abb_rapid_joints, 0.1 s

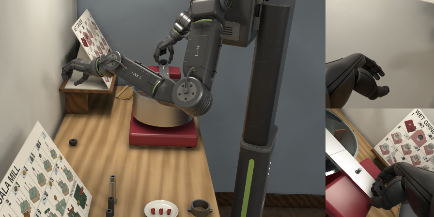R joints 52 76 -90 130 33 -41 44, 379 -223 244, -3 -2 -100, 85 52 -3, 32, tips 11 18 104, 20 62 105, 5 63 105, -8 33 49, -18 33 45. L joints -14 39 -1 121 3 -34 36, 500 310 304, 58 0 -82, -82 0 -58, 22, tips 12 -22 104, 18 -57 106, 3 -57 106, -11 -58 102, -23 -59 92. Torso joints 925. Base. Camera -277 1420 795, 34 -85 -40, -92 -39 5
T_ROB_R: MoveAbsJ [52.3,75.5,-89.7,130.1,32.6,-40.8,44.0], vmax, fine, tool0;
T_ROB_R: g_MoveTo 32.2;
T_ROB_R: Set_thumb [11.0,17.7,104.2];
T_ROB_R: Set_index [20.4,62.5,104.9];
T_ROB_R: Set_middle [4.8,62.5,105.1];
T_ROB_R: Set_ring [-8.0,33.1,49.4];
T_ROB_R: Set_little [-18.1,32.7,44.8];
T_ROB_L: MoveAbsJ [-14.4,38.8,-0.5,120.9,2.9,-33.7,36.2], vmax, fine, tool0;
T_ROB_L: g_MoveTo 22.4;
T_ROB_L: Set_thumb [12.5,-21.8,104.2];
T_ROB_L: Set_index [18.2,-56.6,105.6];
T_ROB_L: Set_middle [2.8,-57.2,105.6];
T_ROB_L: Set_ring [-10.7,-57.6,102.5];
T_ROB_L: Set_little [-22.9,-59.1,91.9];
Set_torso [924.8];
Set_base [0.0,0.0,0.0];

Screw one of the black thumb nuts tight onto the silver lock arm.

T_ROB_R: MoveAbsJ [62.9,75.5,-96.9,121.2,76.4,-30.4,-17.4], vmax, fine, tool0;
T_ROB_R: g_MoveTo 37.2;
T_ROB_R: Set_thumb [12.0,14.3,104.4];
T_ROB_R: Set_index [20.4,63.5,104.9];
T_ROB_R: Set_middle [4.9,64.0,104.9];
T_ROB_R: Set_ring [-8.0,33.1,52.2];
T_ROB_R: Set_little [-18.1,32.7,47.8];
T_ROB_L: Set_index [18.1,-56.3,105.5];
T_ROB_L: Set_middle [2.9,-56.9,105.5];
T_ROB_L: Set_little [-23.5,-59.2,91.9];
